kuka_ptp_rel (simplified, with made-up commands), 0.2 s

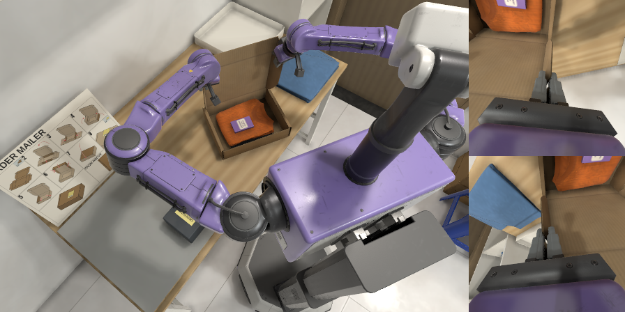R joints 90 39 87 98 -87 -86 82, 605 -130 1034, 44 4 -90, -9 100 -1, 10. L joints 101 43 73 99 -84 -75 75, 607 164 1033, 44 -5 -90, 11 99 0, 10. Torso joints 822. Base. Camera -90 322 1867, 43 -16 -89, -38 -92 -1

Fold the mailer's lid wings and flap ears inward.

R: PTP_REL {A1 0.54, A2 -2.02, A3 -1.26, A4 0.68, A5 -1.37, A6 -3.14, A7 12.61}
R: GRIP(9.0)
L: PTP_REL {A1 1.04, A2 -2.09, A3 -1.63, A4 1.09, A5 -1.59, A6 -2.72, A7 12.90}
L: GRIP(9.1)
SET_torso({t1 1.0})
